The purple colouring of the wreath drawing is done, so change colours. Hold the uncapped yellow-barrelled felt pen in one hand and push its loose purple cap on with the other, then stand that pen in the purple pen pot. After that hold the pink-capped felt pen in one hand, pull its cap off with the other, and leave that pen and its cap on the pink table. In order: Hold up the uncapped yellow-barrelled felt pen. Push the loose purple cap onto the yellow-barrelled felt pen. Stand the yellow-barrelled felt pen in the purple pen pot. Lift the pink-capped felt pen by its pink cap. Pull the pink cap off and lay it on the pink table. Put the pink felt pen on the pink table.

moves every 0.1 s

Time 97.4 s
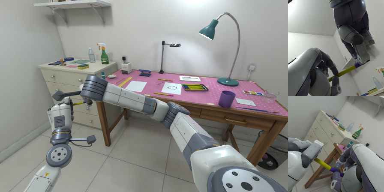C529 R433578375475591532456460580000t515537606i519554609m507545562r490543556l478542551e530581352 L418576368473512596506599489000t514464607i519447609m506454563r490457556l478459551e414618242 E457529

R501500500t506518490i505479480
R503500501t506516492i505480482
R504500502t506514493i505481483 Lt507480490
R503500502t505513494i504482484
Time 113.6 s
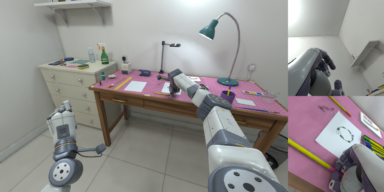C529 R550613452500600500530500595000t518536605i519554607m507543572r490540564l479540558e566570349 L426574353460512591505599489015t517474607i517432608m506457574r490459566l478461559e420627235 E457529

Rm500500497r500500497l500500497
Rt502514493i503486492m500500497r500500497
Rm500500497r500500497l501501498
Rm500500497r500500497l501501498
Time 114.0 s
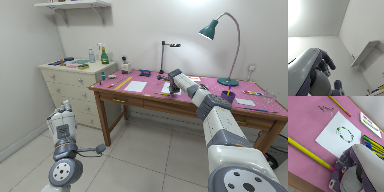C529 R550613452499600500530500595000t518536605i519554608m507544568r490540561l479540555e566570349 L426574353460512591505599489015t517474607i517432608m506457574r490459566l478461559e420627235 E457529

Ri503486491m500500497r500500497l500501498
R500499500
R500487500m500500497r500501498l500500498
R498472499500499500500
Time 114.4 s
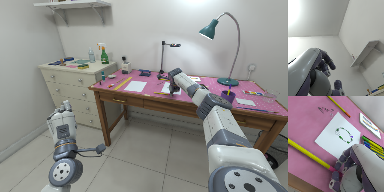C529 R550610452499600500530501595000t518536605i519554608m507544565r490541558l479541553e566570349 L426574353460512591505599489015t517474607i517432608m506457574r490459566l478461559e420627234 E457529

R491458491502497500500i503486490m500501498r500501498l500501498
R482452481503494500500
R474454472505491501500
R468460467506489501500m500501499r499502499 L500500500
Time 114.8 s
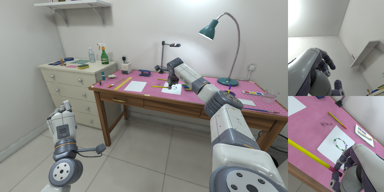C529 R543593445499600505522495598000t518536605i519554608m507545564r490541556l478542551e572566347 L426574353460512591505599489015t517474607i517432608m506457574r490459566l478461559e420627235 E457529

R461469464506489501500
R456477463505489501500
R452485464505490502500
R450490464505490502500e506498497
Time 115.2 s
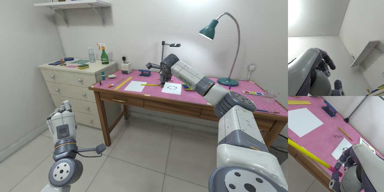C529 R528584433497599512509488599000t518536605i519554608m507545563r490543556l478542551e580565343 L426574353460512591505599489015t517474607i517432608m506457574r490459566l478461559e420627235 E457529

R448494465504490502500e500499500
R448495465504491501500e495500503
R448496465504491501500e491502505
R447497465505491501500
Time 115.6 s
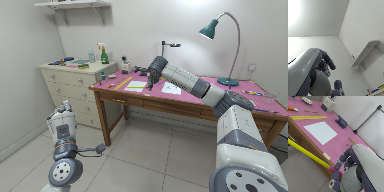C529 R505581417493598519496481598000t518536605i519554608m507545563r490543556l478542551e579565343 L426574353460512591505599489015t517474607i517432608m506457574r490459566l478461559e420627235 E457529

R447498465504491501500
R448498466504491501500
R448498466504491501500
R448498466505491501500
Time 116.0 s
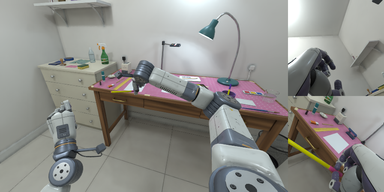C529 R485581404489596524485474595000t518536605i519554608m507545563r490543556l478542551e571567347 L426574353460512591505599489015t517474607i517432608m506457574r490459566l478461559e420627235 E457529

R447498466505491501500e470504511
R448498466504491501500e470503510
R448498466504491501500e465501510
R449498466505491502500
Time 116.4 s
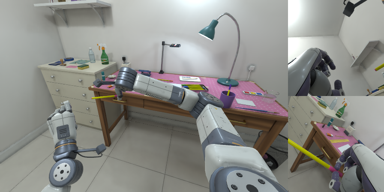C529 R464580391485595529474468591000t518536605i519554608m507545563r490543556l478542551e559569351 L426575353460512591505599489015t517474607i517432608m506457574r490459566l478461559e420627234 E457529

R448498466505492501500
R450497467504492501500
R453498469504492501500t501513493i503486489
R460498474504493501500
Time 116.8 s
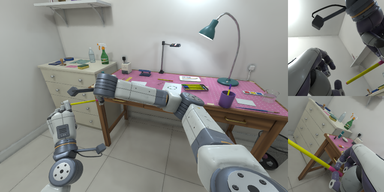C529 R445579379480592533465462586000t518536605i519554608m507545563r490543556l478542551e543571354 L426574353460512591505599489015t517474607i517432608m506457574r490459566l478461559e420627235 E457529

R469499480503495501500e474499501
R478499486502496501500
R488499492
hold
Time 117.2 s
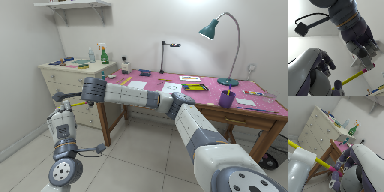C529 R437578374478591534461460583000t518536605i519554608m507545563r490543556l478542551e535571354 L426574353460512591505599489015t517474607i517432608m506457574r490459566l478461559e420627235 E457529

hold
hold
L496501509500500499500
L492503518
L489504523501500499500
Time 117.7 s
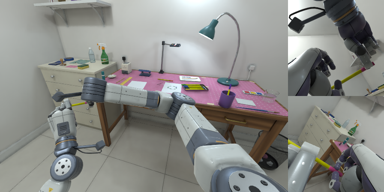C529 R437578374478591534461460583000t518536605i519554608m507545563r490543556l478542551e535571354 L424575357460512591506599489015t517474607i517432608m506457574r490459566l478461559e420626237 E457529

L490505522501501499500e493486513
L492503518e488484511
L494502513e489486509
L496502510e495492507
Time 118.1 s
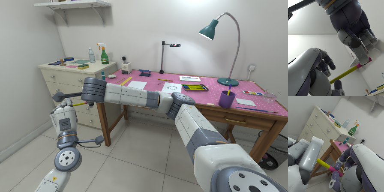C529 R437578374478591534461460583000t518536605i519554608m507545563r490543556l478542551e535571354 L421576364461512591506599490015t517474607i517432608m506457574r490459566l478461559e417621241 E457529

L496501509e498494506
R500500500 L497501508
L497501507
hold
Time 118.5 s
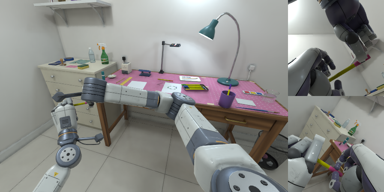C529 R437578374478591534461460583000t518536605i519554608m507545563r490543556l478542551e535571354 L420576367461512591506599490015t517474607i517432608m506457574r490459566l478461559e417619243 E457529

Rt501513494i503485488
hold
hold
hold
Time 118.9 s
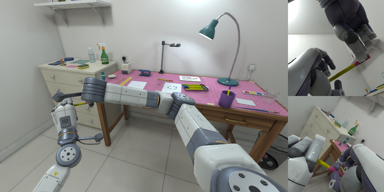C529 R437578374478591534461460583000t518536606i519554608m507545563r490543556l478542551e535571354 L420576367461512591506599490015t517474607i517432608m506457574r490459566l478461559e417619244 E457529

hold
hold
L500501500t500495500i500505500
L499502501
Li500505500
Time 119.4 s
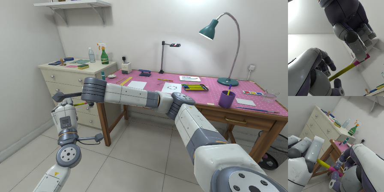C529 R437578374478591534461460583000t518536606i519554608m507545563r490543556l478542551e535571354 L419577367461512591507599490009t517470607i518436608m506457574r490459566l478461559e417619244 E457529

Li500505500
Lt500499500i500505500
Lt500498500i501505500
Lt500497500i501505500
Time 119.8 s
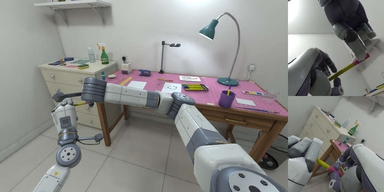C529 R437578374478591534461460583000t518536606i519554608m507545563r490543556l478542551e535571354 L419577367461512591506599490004t517468607i518442608m506457574r490459566l478461559e417619244 E457529

Lt500497500i500505500
Lt500497500i500505500
Lt500497500i500505500
Lt500499499i500501499
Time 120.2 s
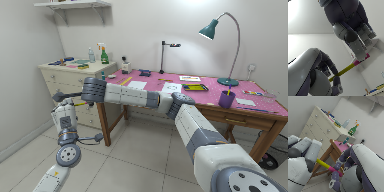C529 R437578374478591534461460583000t518536606i519554608m507545563r490543556l478542551e535571354 L419577367461512591506599490000t517465607i519446609m506457574r490459566l478461559e417619244 E457529

Lt501493495i502508494m500500499r500500499l501500499
Lt503484489i504515488m500500497r500500497l501499497
Lt503479485i505520484
Lt503479486m500500497r500500497l501500497
